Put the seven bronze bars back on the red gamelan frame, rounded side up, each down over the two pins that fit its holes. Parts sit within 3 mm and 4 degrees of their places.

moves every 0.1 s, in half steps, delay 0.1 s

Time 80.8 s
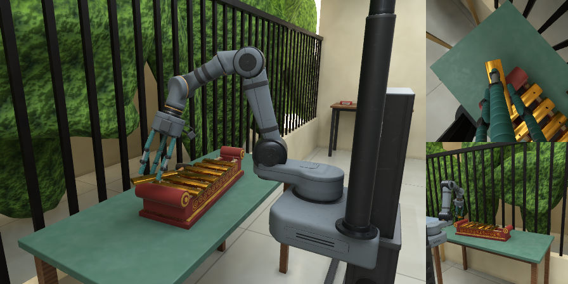C514 R451578485465592481419480555052e532491484

R552496590500530500500
R553500591500528500500e532498513
R553502591500528500500
R552504590500528497500
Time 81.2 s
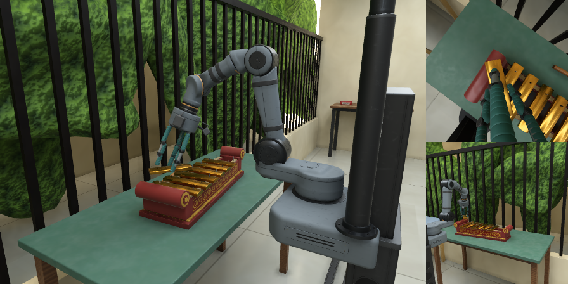C514 R461578504461591489433480572052e540491487

R553504591500530497500
R553506594502528499500
R553506594503528500500
R555506594500528500500
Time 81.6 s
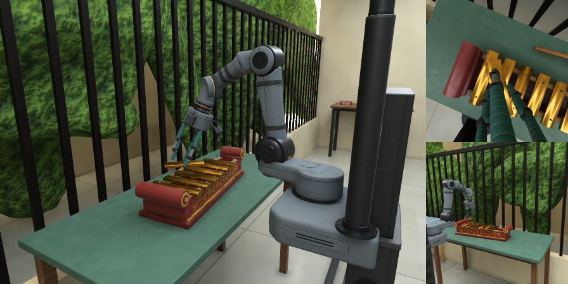C514 R472580524460592498450480584052e544491492

R555504594500526500500
R554502596500524500500
R554502596500524500500
R555502597503524500500
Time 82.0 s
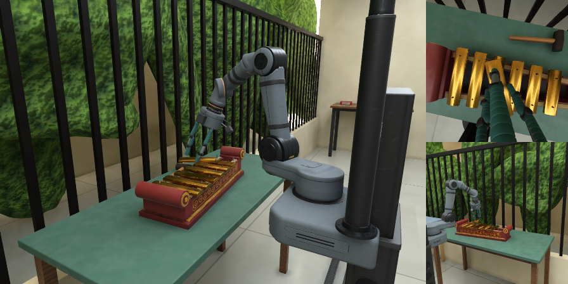C514 R483582545460592505467481592052e547492501

R557502596503522500500
R555500594501520502500
R554500596501520502500
R553500594501518502500
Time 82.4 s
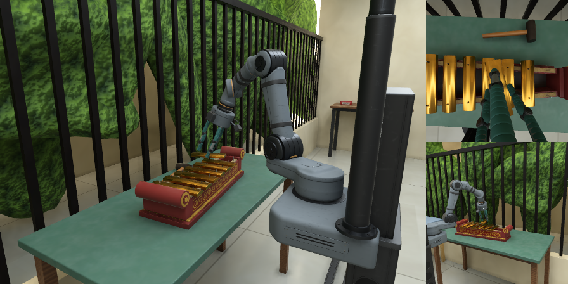C514 R494583566461591511482480596052e550494512

R552500590501518502500
R549502584503516500500
R545502579503514500500
R540502570501512502500
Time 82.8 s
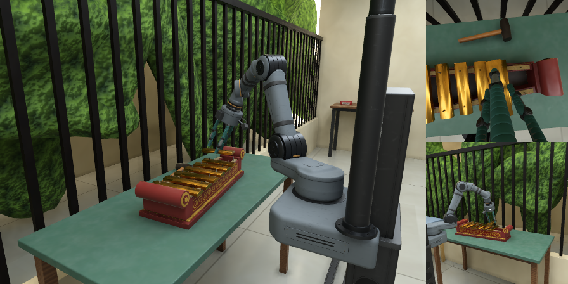C514 R504585586462591516494480598052e553498523

R536504561501510502500
R528506549503508500500
R519510536
R511512519501502502500
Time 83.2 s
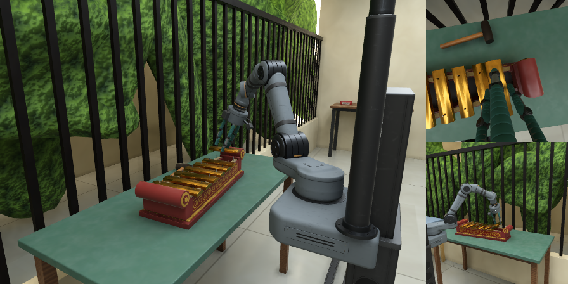C514 R511586597463591519500480598052e555501530

R507512505
R503508497
hold
hold
